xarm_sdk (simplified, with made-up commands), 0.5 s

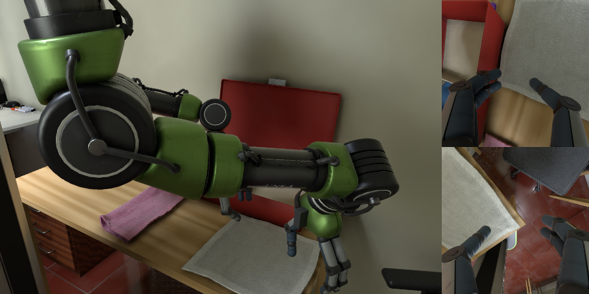R 442 -198 106, 0 -3 -100, 10 -99 3, 85, tips 0 -51 146, 12 51 147, -12 50 147. L 413 45 93, 44 2 -90, -64 -70 -33, 47, tips 0 32 146, 12 -31 147, -12 -31 147. Base. Camera 121 -546 527, 34 86 -39, 93 -36 2
right.set_servo_cartesian([442.3, -197.8, 105.7, 178.3, 0.1, 5.8])
right.set_gripper_position(570)
right.move_thumb(0.0, -51.2, 145.8)
right.move_index(11.5, 51.1, 147.0)
right.move_middle(-11.5, 49.9, 146.6)
left.set_servo_cartesian([412.8, 45.4, 93.2, -159.9, -17.4, -48.6])
left.set_gripper_position(314)
left.move_thumb(0.0, 32.5, 145.7)
left.move_index(11.5, -31.3, 146.6)
left.move_middle(-11.5, -31.1, 146.7)
base.move(0.0, 0.0, 0.0)

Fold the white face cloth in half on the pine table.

right.set_servo_cartesian([421.5, -180.3, 101.6, 178.2, 0.2, 12.1])
right.set_gripper_position(496)
right.move_thumb(0.0, -48.7, 145.8)
right.move_index(11.5, 48.2, 147.0)
right.move_middle(-11.5, 47.6, 146.5)
left.set_servo_cartesian([439.6, 47.4, 85.8, -165.0, -15.5, -25.5])
left.set_gripper_position(313)
left.move_thumb(0.0, 32.1, 145.7)
left.move_index(11.5, -30.9, 146.6)
left.move_middle(-11.5, -30.9, 146.6)
base.move(-0.1, 0.0, 0.0)
